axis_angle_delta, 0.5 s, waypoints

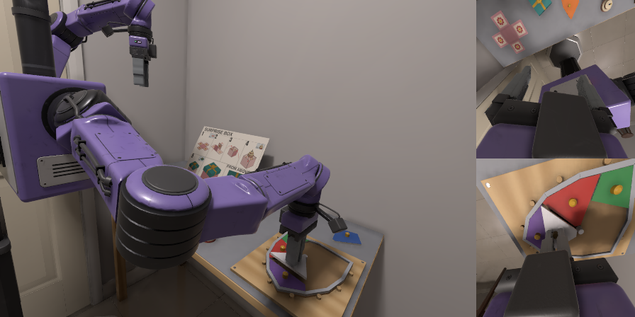R 360 -573 49, 0 0 -100, 100 -10 0, 11. L 295 -22 441, 0 0 -100, -61 -79 0, 94. Base. Camera -107 -719 399, 79 57 -24, 60 -80 8

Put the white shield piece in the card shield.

right position: 0.0 0.2 -1.4; rotation: -0.71 -0.12 0.69 0.1; gripper: 0.0
left position: 0.0 0.0 0.0
base: 0.0 0.0 0.0
